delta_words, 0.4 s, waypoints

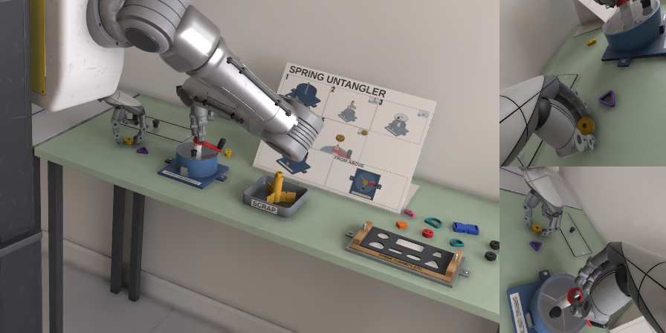R -42 822 1809, 2 100 1, -20 -1 98, 25, tips 15 28 134, 26 70 136, 6 68 135, -11 47 60. L -239 914 1930, 0 100 0, -92 0 -40, 28, tips 15 -28 134, 26 -72 135, 7 -73 135, -11 -44 71. Base. Camera 930, 5 45 89, 99 -11 0

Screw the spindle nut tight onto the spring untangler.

R up 23 tipaway 0 open 26t499490500i500514500m500516500r500498508 L left 1 down 1 tipaway 0 close 18t501495499i500503500m500505500r500500500 B500500500
